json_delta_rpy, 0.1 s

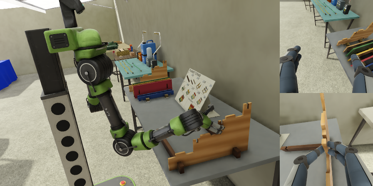R 567 -431 176, 82 -6 -58, -11 -99 -6, 2, tips 0 -10 145, 12 9 146, -12 10 145. L 279 648 272, 43 69 -58, 85 -53 0, 126, tips 0 75 145, 12 -74 147, -12 -74 147. Base. Camera -19 -1067 692, 30 89 -35, 93 -36 -12

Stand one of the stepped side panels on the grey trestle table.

{"right": {"position": {"x": 1.5, "y": -0.5, "z": 0.0}, "grip": 0.00}}
